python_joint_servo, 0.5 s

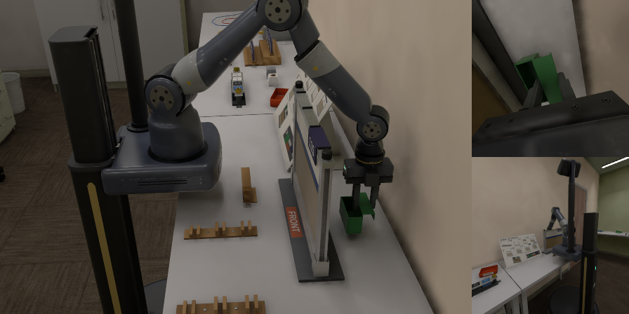R joints 20 57 78 0 45 71, 535 -170 80, 0 0 -100, 100 -2 0, 31. Torso joints 586. Base. Camera 211 -1191 801, 1 87 -49, 100 -3 -4
arm.servo_j([0.344, 0.997, 1.364, -0.002, 0.783, 1.244])
arm.gripper.move(0.031)
torso.move(0.586)
base.move(0.000, 0.000, 0.000)

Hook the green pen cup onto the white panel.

arm.servo_j([0.316, 0.755, 1.395, -0.002, 0.993, 1.272])
arm.gripper.move(0.029)
